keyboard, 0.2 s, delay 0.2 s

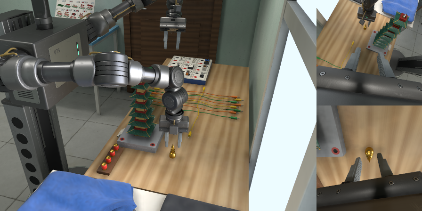R 65 697 883, 0 100 0, 100 0 -6, 38. L 60 390 1165, -7 78 -62, -99 0 11, 41. Base. Camera 762, 0 51 86, 100 -1 0

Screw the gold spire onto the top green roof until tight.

R> f18 w1
